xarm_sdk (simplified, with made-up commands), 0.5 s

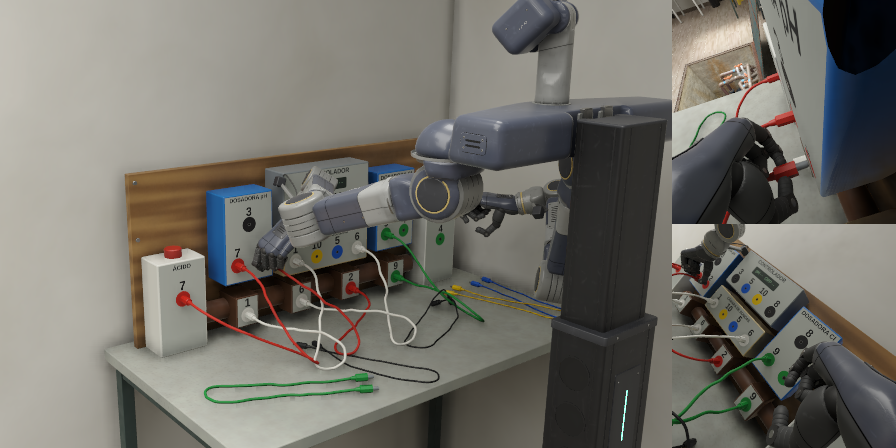R 494 -323 218, 52 31 -80, 62 51 60, 12, tips 17 28 106, 17 67 108, 6 43 74, -10 40 66, -21 39 59. L 651 196 168, 36 -13 -92, 10 -98 18, 3, tips 17 -34 106, 19 -58 108, 6 -46 62, -10 -43 55, -23 -42 50. Base. Camera -866 1221 769, 75 -61 -26, -63 -78 1
right.set_servo_cartesian([494.2, -322.6, 218.0, 143.1, 4.3, 126.4])
right.set_gripper_position(110)
right.move_thumb(16.9, 27.7, 106.2)
right.move_index(17.4, 66.7, 107.6)
right.move_middle(6.1, 43.5, 73.9)
right.move_ring(-9.8, 40.0, 66.0)
right.move_little(-21.2, 39.2, 59.2)
left.set_servo_cartesian([650.8, 196.5, 167.6, 168.9, -19.9, 9.4])
left.set_gripper_position(26)
left.move_thumb(17.0, -33.9, 106.1)
left.move_index(18.8, -57.9, 108.3)
left.move_middle(6.4, -45.6, 62.1)
left.move_ring(-9.7, -42.9, 55.3)
left.move_little(-22.5, -41.9, 50.4)
base.move(0.0, 0.0, 0.0)

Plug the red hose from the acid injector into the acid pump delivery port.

right.set_servo_cartesian([494.1, -322.6, 218.0, 143.1, 4.3, 126.4])
right.set_gripper_position(111)
right.move_thumb(17.0, 27.7, 106.2)
right.move_index(17.3, 66.5, 107.5)
right.move_middle(6.1, 43.7, 73.9)
right.move_ring(-9.9, 39.9, 65.9)
right.move_little(-21.0, 39.2, 59.2)
left.set_servo_cartesian([661.6, 197.2, 167.9, 169.0, -20.0, 9.4])
left.set_gripper_position(0)
left.move_thumb(18.4, -47.3, 98.9)
left.move_index(21.6, -41.9, 97.6)
left.move_middle(6.5, -45.5, 61.7)
left.move_ring(-9.9, -43.2, 54.5)
left.move_little(-22.0, -42.6, 50.0)
base.move(0.0, -0.1, 0.0)
